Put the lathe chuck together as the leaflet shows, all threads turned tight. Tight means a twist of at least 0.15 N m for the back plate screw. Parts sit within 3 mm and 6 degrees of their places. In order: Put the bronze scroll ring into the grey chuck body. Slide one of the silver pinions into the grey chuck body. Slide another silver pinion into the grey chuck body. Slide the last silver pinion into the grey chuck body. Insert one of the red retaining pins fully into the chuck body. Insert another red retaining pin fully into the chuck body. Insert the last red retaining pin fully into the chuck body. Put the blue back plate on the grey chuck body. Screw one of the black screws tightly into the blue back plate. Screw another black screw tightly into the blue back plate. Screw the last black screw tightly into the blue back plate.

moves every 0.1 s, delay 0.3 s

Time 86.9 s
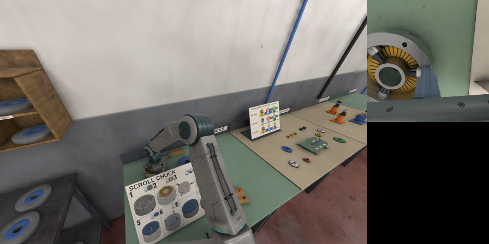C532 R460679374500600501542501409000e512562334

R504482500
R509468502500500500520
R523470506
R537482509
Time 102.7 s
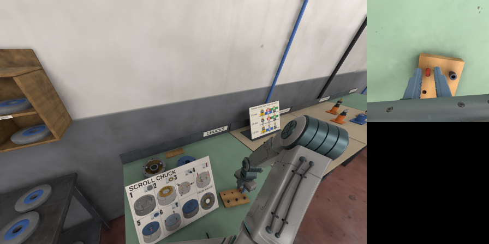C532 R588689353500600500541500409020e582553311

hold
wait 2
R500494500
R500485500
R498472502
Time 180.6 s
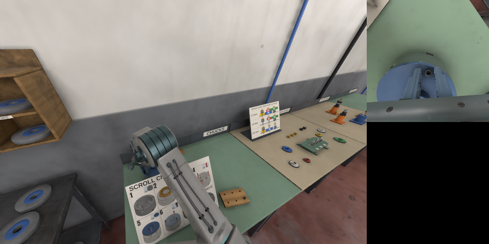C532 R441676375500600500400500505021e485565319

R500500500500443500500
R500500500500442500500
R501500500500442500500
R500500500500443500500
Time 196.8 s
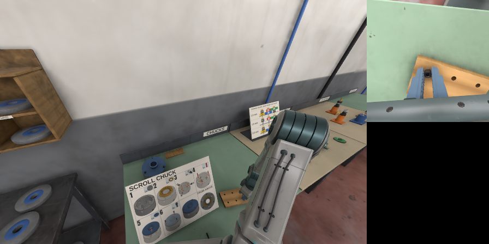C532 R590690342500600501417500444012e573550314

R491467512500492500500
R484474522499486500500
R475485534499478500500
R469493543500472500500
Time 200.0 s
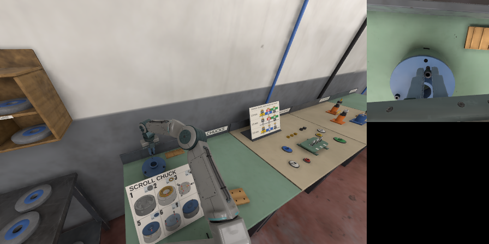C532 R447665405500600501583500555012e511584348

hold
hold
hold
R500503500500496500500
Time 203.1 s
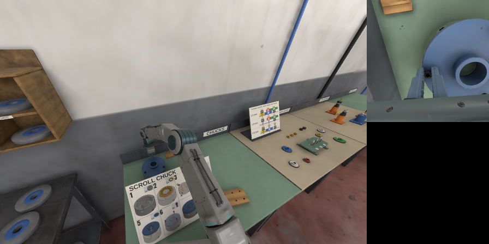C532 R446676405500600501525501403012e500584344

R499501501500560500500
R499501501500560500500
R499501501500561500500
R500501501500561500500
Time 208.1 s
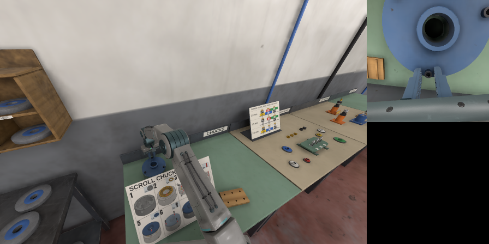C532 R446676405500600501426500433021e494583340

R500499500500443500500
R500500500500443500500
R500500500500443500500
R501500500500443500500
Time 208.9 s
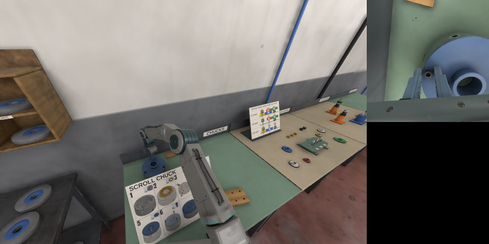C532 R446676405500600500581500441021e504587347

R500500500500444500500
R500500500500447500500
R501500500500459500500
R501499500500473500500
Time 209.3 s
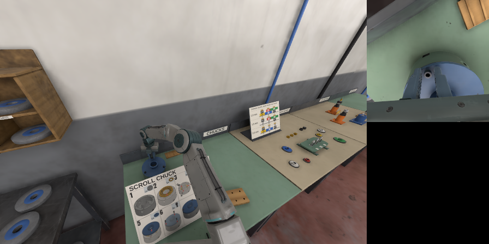C532 R446676405500600500598500521021e507589349

R500499500500486500500
R499500499
hold
hold
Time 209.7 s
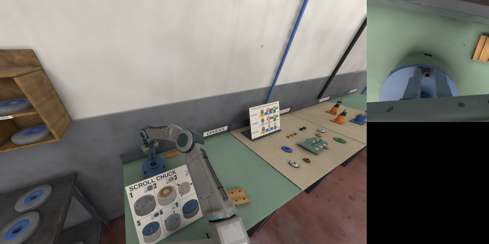C532 R446676405500600501574499567021e509591350

R501500500500501500479
hold
hold
hold
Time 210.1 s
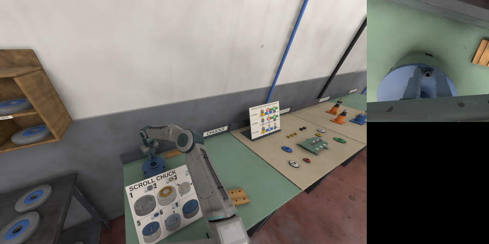C532 R446676405500600501573499569021e509591350

R500500500500501500500
R500500500500508500500
R500500500500518500500
R500500500500534500500e498498498
R500500500500547500500
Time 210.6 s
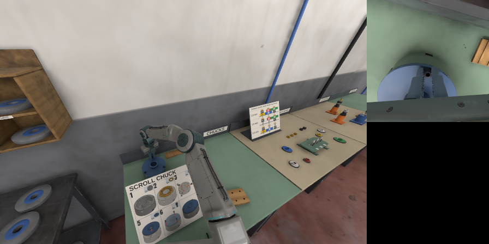C532 R446676405500600501574499568012e509591350

R500500500500554500500
R500500500500556500500
R500500500500557500500
R500500500500558500500
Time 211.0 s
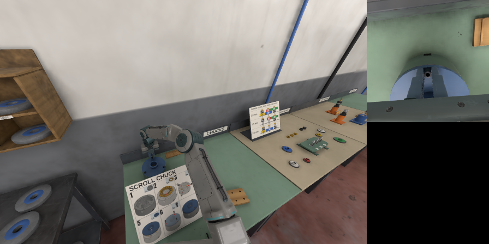C532 R446676405500600500596500529012e508590350

R500500500500558500500
R500500500500557500500
R500499501500557500500
R500499501500557499500
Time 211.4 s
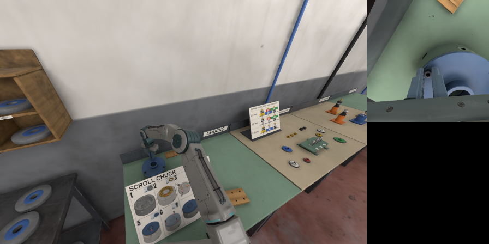C532 R446676405500600500580500440012e503586346

R500499501500558499500
R500499500501558500500
R500499500501557500500
R500499501500557500500
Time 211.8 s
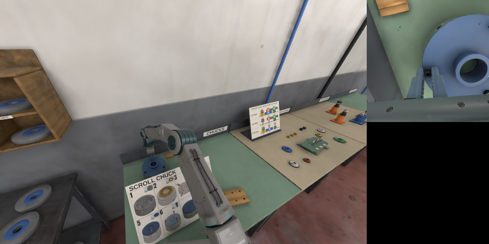C532 R446676405500600500510500400012e498584343

R500499501500557500500
R500499501500557500500
R500499501500558500500
R500499501500558500500
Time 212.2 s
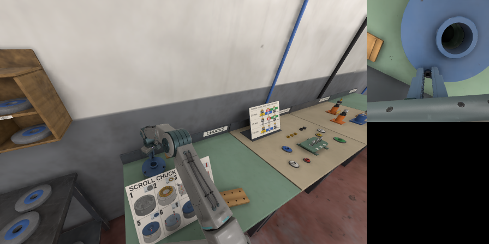C532 R446676405500600500441500420012e495583341

R500499500501557500500
R500499500501557500500
R500499501500557500500
R500499501500558500500
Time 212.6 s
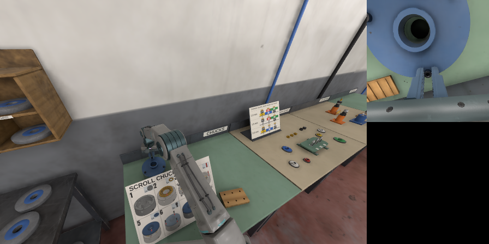C532 R446676405500600500400500490012e490583338

R500499501500558500500
R500499501500557500500
R500499501500557500500
R500499501501557499500
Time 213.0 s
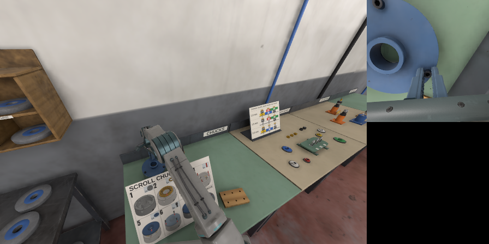C532 R446676405500600500426500567012e485583335

R500499501501558499500
R500499501501557500500
R500499501501556500500
R500499501500553500500
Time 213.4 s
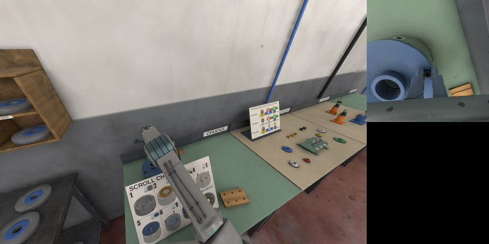C532 R446677405500600500511500599012e479585331

R500498501500541500500
R500498501501527500500
R500498501501514500500
hold
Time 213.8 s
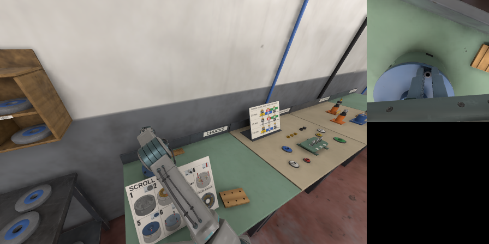C532 R446677405500600500573500569012e476586329

hold
R500498501500499500510
R500498501500499500509
R501500500
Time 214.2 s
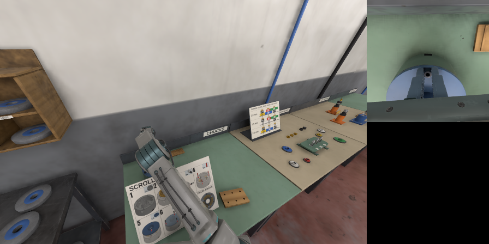C532 R446677405500600500588500548012e475587328

hold
R501501499500498500500
R501500500500490500500
R501500500500480500500
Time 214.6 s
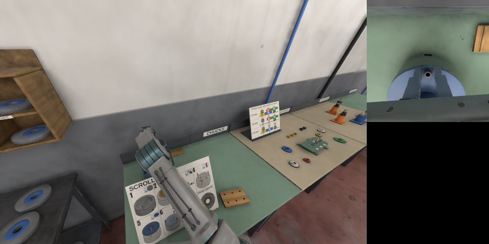C532 R445676405500600500588500548021e475587328

R500500500500463500500
R500500499500449500500
R500499500500442500500
R500500500500440500500
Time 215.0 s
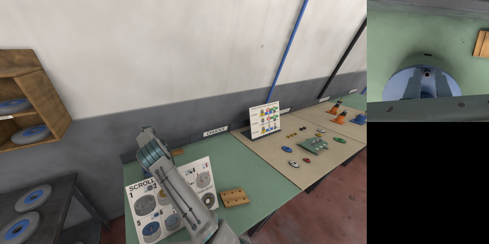C532 R446676405500600500580500560021e476586328

R500500500500439500500
R500500500500439500500
R501499500500439500500
R501500500499439500500
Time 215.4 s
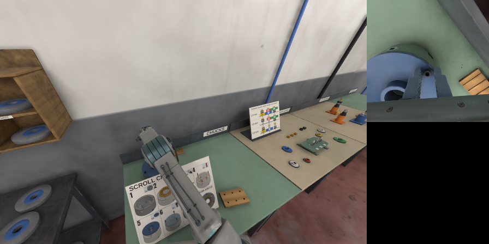C532 R445676405500600501502499600021e481584332

R500500500499439500500
R500500500500439500500
R500500500500439500500
R500500499500439500500
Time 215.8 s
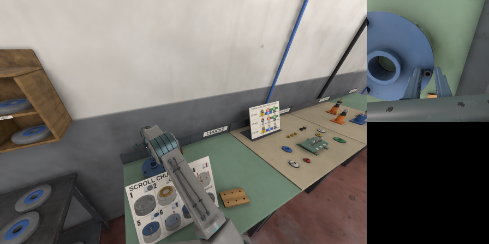C532 R446676405500600500423500564021e486583335

R500501500500439500500
R500500500500439500500
R501500500500439500500
R500500500500439500500
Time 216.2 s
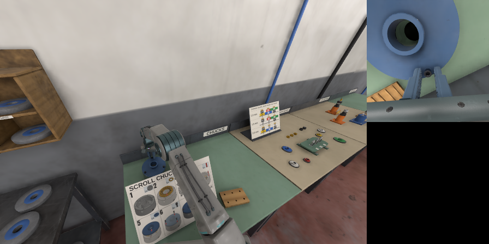C532 R446676405500600501400500492021e490583338

R500500500500439500500
R500500500500439500500
R501500500500440500500
R500500500500440500500
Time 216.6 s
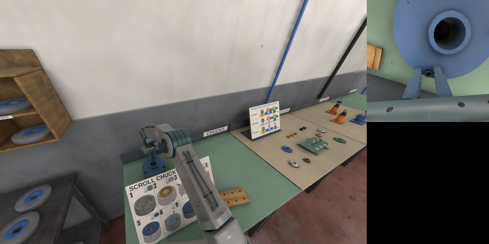C532 R446676405500600501453500412021e497583342

R500500500500439500500
R500500500500439500500
R500500500500439500500
R500499500500439500500
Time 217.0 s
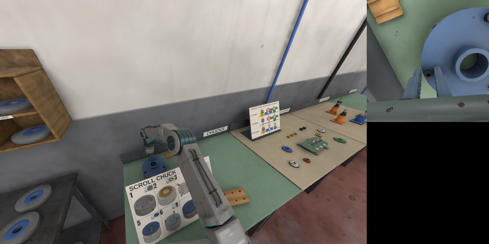C532 R446676405500600500538501408021e501585345

R500500500500439500500
R500500500500439500500
R501500500500440500500
R500500500500443500500
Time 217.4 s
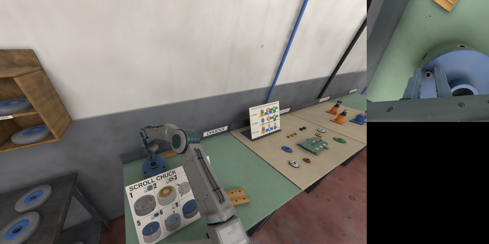C532 R446676405500600500592500461021e504587347

R500500499500455500500
R500500500500470500500
R500500500500485500500
R500500500
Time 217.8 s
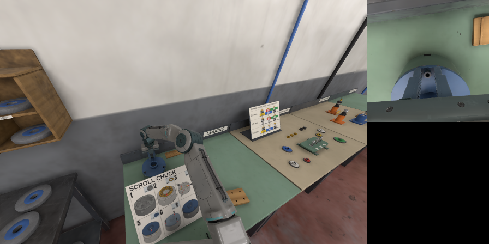C532 R446677405500600500585500552021e509591350

hold
hold
hold
R500500500500500500479
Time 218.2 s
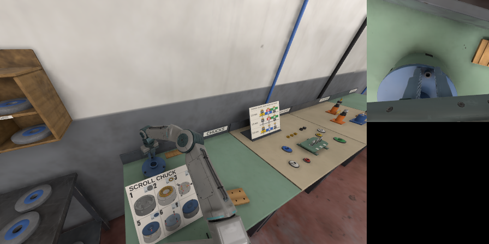C532 R446676405500600500573500568021e509591351

hold
hold
hold
R501500500500501500500
R501500500500508500500
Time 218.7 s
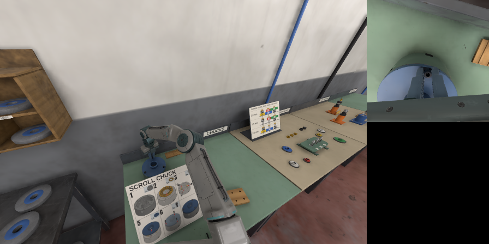C532 R446677405500600500573500568012e509591351

R501500500500518500500
R500500500500534500500
R500500500500547500500
R500500500500554500500e495494495
R500500500500557500500
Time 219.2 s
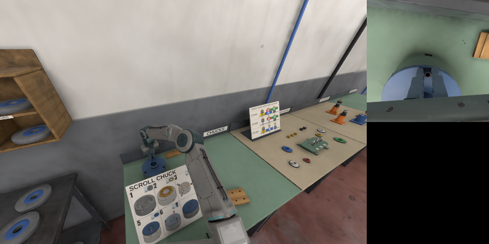C532 R446677405500600500585500553012e509591350

R500500500500558500500
R500500500500557500500
R500500500500557500500
R500500500500557499500
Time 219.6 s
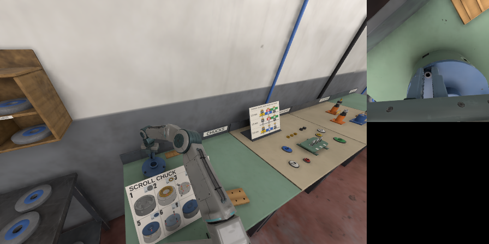C532 R446677405500600500597500477012e506588348

R500500500500558499500
R500500500500558500500
R500500500500557500500
R500500500500557500500
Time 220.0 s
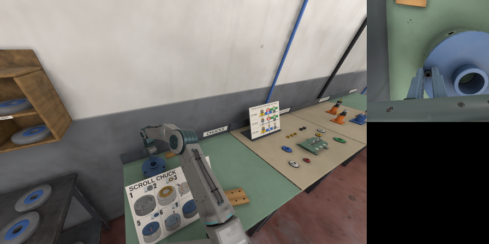C532 R446677405500600500549500413012e502586346

R500500501500557499500
R500499501500558499500
R500499501501558500500
R500499501501557500500
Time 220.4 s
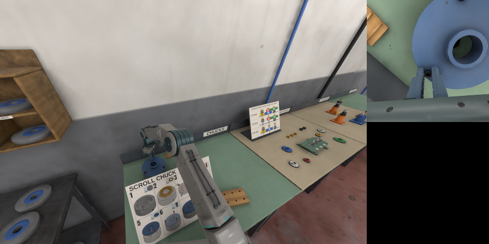C532 R446677405500600500468500405012e497584343

R500499501501557500500
R500499501500557500500
R500499501500558500500
R500499501500558500500
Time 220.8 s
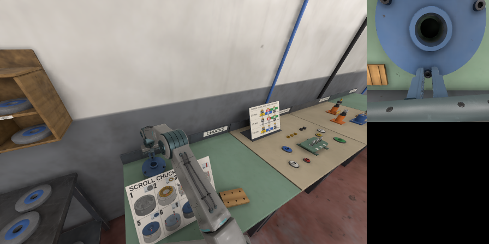C532 R446677405500600500408500460012e493583339

R500499501501557500500
R500499501501557500500
R501499501500557499500
R501499501500558500500
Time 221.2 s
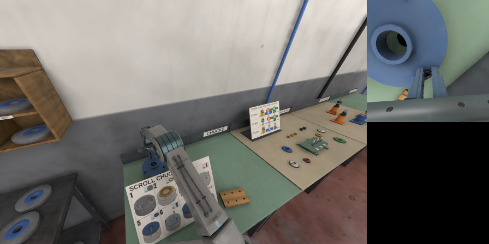C532 R446677405500600500409500542012e488583336

R501499501501558500500
R501499501501557500500
R501499501500557500500
R501499500500557500500
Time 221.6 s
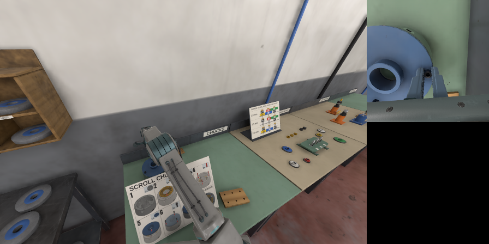C532 R446677405499600500470500595012e483584333

R501499500500556499500
R501499500500553499500
R500499501500541500500
R500499501500528500500
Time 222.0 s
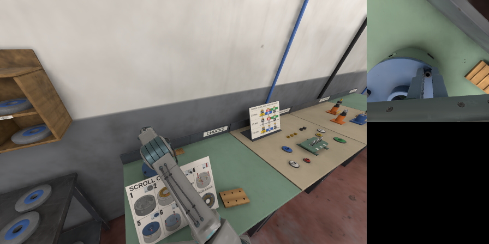C532 R446677405499600500550500586013e479585330

R501499500500514500500
hold
hold
hold
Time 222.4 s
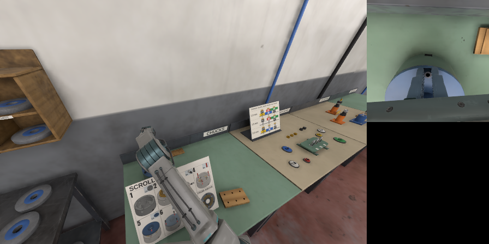C532 R445677405500600500587500549012e475587328

hold
R501499500500500500510
R501499500500500500509
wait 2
R500499500500497500500
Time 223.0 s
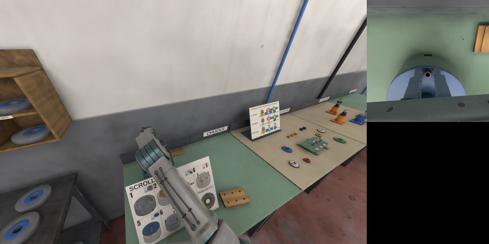C532 R446677405500600500588500548022e475587328

R500495499500492500500
R500492500500481500500
R500493500500467500500
R500496500500457500500
R500498500500452500500
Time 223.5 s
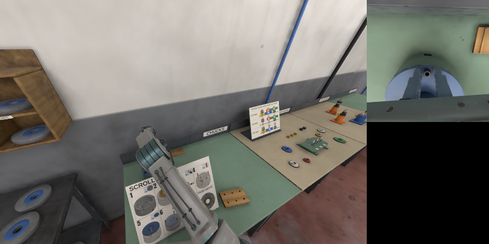C532 R446676405500600500585500553021e476586328

R500500500500451500500
R500500500500452500500
R500500500500460500500
R500499499500472500500
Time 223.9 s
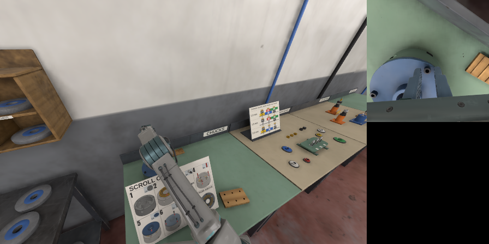C532 R446674405500600500543500590021e479584330

R500500500500484500487
R500500500500493500500
hold
hold
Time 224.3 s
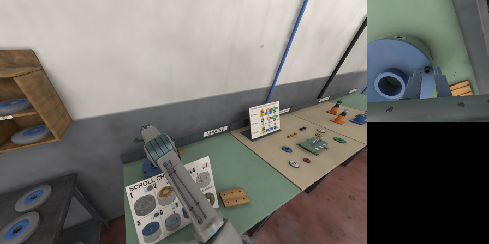C532 R446674405500600500487500599021e482583331

R500502500
R500505500
R500508500
R501510500
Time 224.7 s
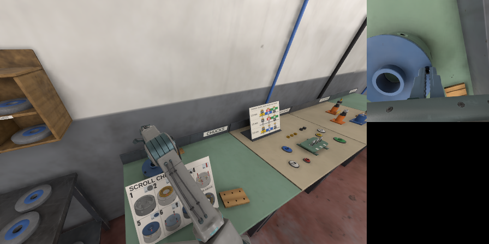C532 R446674405500600500481500598006e482583332

R501513500
R501517500
R501519500499513500500
R501519500499535500500
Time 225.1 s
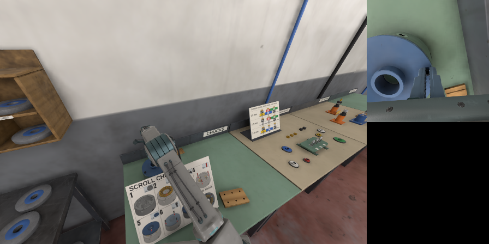C532 R445675406500600501481499598006e482584332

R500519500499551499500
R500519499499557499500
R499519499499559500500
R498519500499559500500
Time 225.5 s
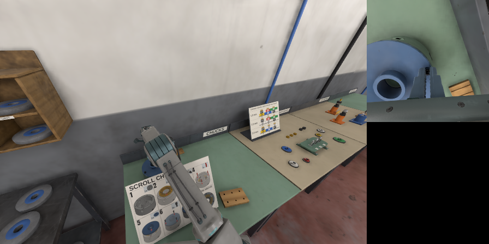C532 R445675406499600501503499600006e480584332

R497519500499546500500
R496519500500524499500
hold
hold
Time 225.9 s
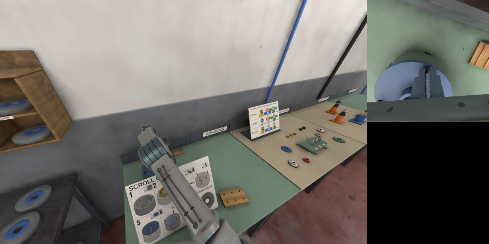C532 R446675406499600500575500566005e476586330

hold
R496514501
R496507501
R496495501
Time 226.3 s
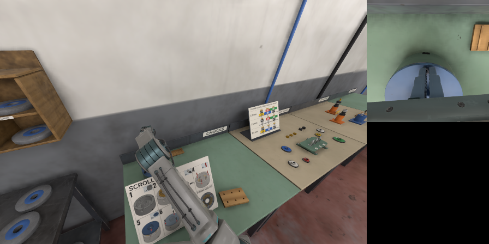C532 R446675406500600501587499549004e474587329

R495482501
R499469501
R502464500500501501540
R501465500500500501540
